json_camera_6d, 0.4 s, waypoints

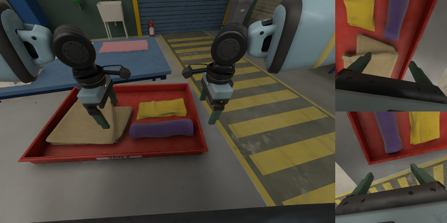R 139 -11 422, 1 67 74, -7 -74 67, 103. L -196 1 411, 0 66 75, 5 75 -66, 104. Base. Head -3 48. Camera 475, 0 -67 -74
{"right": {"position": [0.139, -0.011, 0.422], "rotation": [-0.998, 0.055, -0.038, -0.067, -0.743, 0.666], "gripper": 0.103}, "left": {"position": [-0.196, 0.001, 0.411], "rotation": [0.999, -0.040, 0.035, 0.053, 0.747, -0.663], "gripper": 0.104}, "base": [0.000, 0.000, 0.000], "head": [-0.052, 0.840]}

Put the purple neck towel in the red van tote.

{"right": {"position": [0.170, -0.012, 0.414], "rotation": [-0.998, 0.056, -0.035, -0.066, -0.740, 0.669], "gripper": 0.103}, "left": {"position": [-0.227, 0.002, 0.402], "rotation": [0.999, -0.035, 0.041, 0.054, 0.747, -0.662], "gripper": 0.104}, "base": [0.000, 0.000, 0.000], "head": [-0.053, 0.840]}
